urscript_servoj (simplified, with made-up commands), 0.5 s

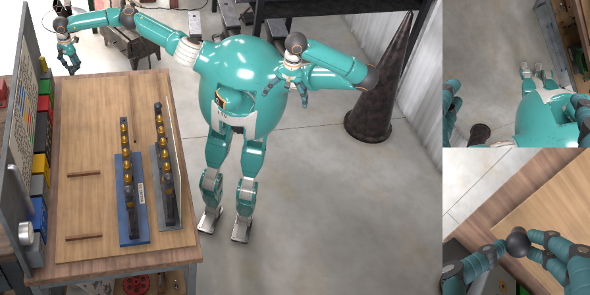R joints 120 138 -128 54 -79 83 38, 33 -815 953, -1 -1 -100, 18 98 -1, 21, tips 0 -18 144, 12 20 146, -12 19 145. L joints 132 80 -64 112 -42 113 -15, 276 208 1276, 0 0 -100, 0 -100 0, 126, tips 0 75 145, 12 -74 147, -12 -74 147. Torso joints 473. Base. Camera 1637 293 2446, -66 -15 -73, -28 96 6
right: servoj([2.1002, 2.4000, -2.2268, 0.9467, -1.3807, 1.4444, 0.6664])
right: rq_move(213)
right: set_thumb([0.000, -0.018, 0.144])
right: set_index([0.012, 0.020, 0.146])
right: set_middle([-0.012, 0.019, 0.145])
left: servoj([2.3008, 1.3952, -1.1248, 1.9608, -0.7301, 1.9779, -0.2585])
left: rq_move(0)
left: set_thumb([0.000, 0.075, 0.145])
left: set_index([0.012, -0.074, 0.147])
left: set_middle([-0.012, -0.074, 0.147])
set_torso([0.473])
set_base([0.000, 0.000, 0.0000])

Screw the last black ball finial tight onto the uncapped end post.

right: servoj([2.0820, 2.3986, -2.2045, 0.9641, -1.3711, 1.4557, 0.6708])
right: rq_move(243)
right: set_thumb([0.000, 0.022, 0.118])
right: set_index([0.012, -0.015, 0.128])
right: set_middle([-0.012, -0.014, 0.128])
set_base([0.000, 0.000, -0.0001])
